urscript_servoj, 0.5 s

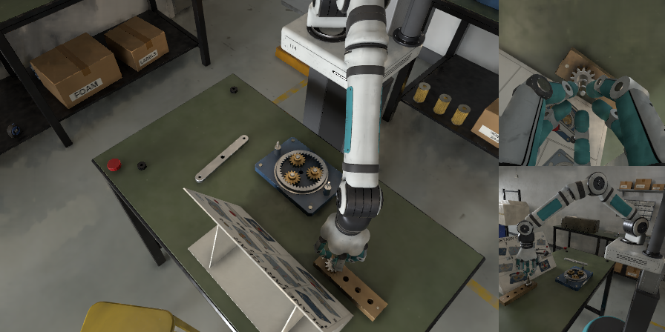R joints -45 51 79 0 49 -27, 513 445 967, 0 -1 -100, 31 95 0, 25, tips 0 -21 147, 20 -6 147, 12 16 147, -12 17 146, -20 -6 147. Torso joints 795. Base. Camera 901 598 1839, -38 -45 -81, -74 67 -3
servoj([-0.7780, 0.8925, 1.3855, -0.0085, 0.8612, -0.4767])
rq_move(214)
set_thumb([0.000, -0.021, 0.147])
set_index([0.020, -0.006, 0.147])
set_middle([0.012, 0.016, 0.147])
set_ring([-0.012, 0.017, 0.146])
set_little([-0.020, -0.006, 0.147])
set_torso([0.795])
set_base([0.000, 0.000, 0.0000])

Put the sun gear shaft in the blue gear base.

servoj([-0.7742, 0.9470, 1.3683, 0.0026, 0.8230, -0.4878])
set_middle([0.013, 0.017, 0.147])
set_ring([-0.012, 0.017, 0.147])
set_base([0.000, 0.000, -0.0001])
